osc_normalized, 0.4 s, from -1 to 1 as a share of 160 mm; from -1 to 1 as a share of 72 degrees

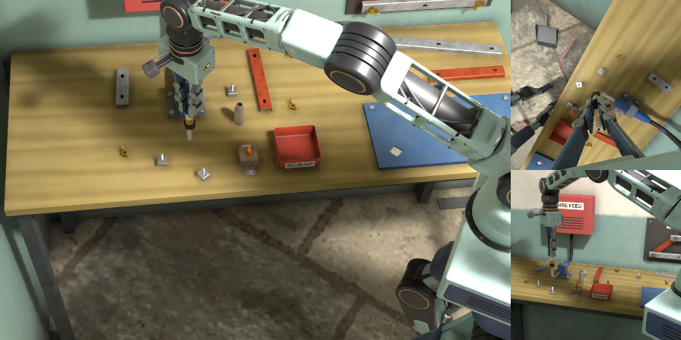R 685 -31 977, 0 0 -100, 97 -23 0, 10. Camera 192 936 2342, 19 -53 -83, -92 -39 4

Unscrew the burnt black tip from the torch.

[0.000, 0.000, 0.000, 0.003, 0.003, 0.646, 1.00]
